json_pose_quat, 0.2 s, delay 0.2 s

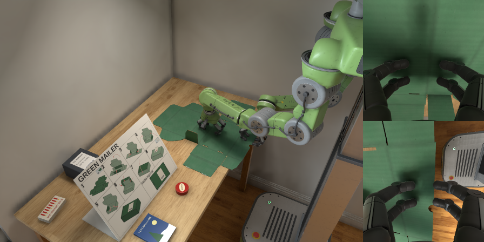R 307 -32 -1, 19 -1 -98, -98 4 -19, 30, tips 18 -21 131, 18 25 132, -18 25 132, -18 -21 131. L 511 -11 8, -1 -25 -97, 100 -4 0, 52, tips 18 35 132, 18 -33 132, -18 -34 133, -18 34 133. Base. Camera 47 1112 1042, 39 -67 -63, -87 -49 -1
{"right": {"position": [0.307, -0.032, -0.001], "rotation": [0.066, -0.690, 0.717, -0.068], "gripper": 0.030, "thumb": [0.018, -0.021, 0.131], "index": [0.018, 0.025, 0.132], "middle": [-0.018, 0.025, 0.132], "ring": [-0.018, -0.021, 0.131]}, "left": {"position": [0.511, -0.011, 0.008], "rotation": [0.085, 0.714, 0.689, -0.091], "gripper": 0.052, "thumb": [0.018, 0.035, 0.132], "index": [0.018, -0.033, 0.132], "middle": [-0.018, -0.034, 0.133], "ring": [-0.018, 0.034, 0.133]}, "base": [0.000, 0.000, 0.000]}

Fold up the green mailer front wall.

{"right": {"position": [0.311, -0.032, 0.019], "rotation": [0.133, -0.683, 0.705, -0.138], "gripper": 0.012, "thumb": [0.019, -0.020, 0.131], "index": [0.018, 0.014, 0.129], "middle": [-0.018, 0.014, 0.129], "ring": [-0.018, -0.020, 0.131]}, "left": {"position": [0.507, -0.010, -0.007], "rotation": [0.091, 0.713, 0.689, -0.094], "gripper": 0.068, "thumb": [0.018, 0.034, 0.132], "index": [0.018, -0.050, 0.139], "ring": [-0.018, 0.035, 0.133]}}
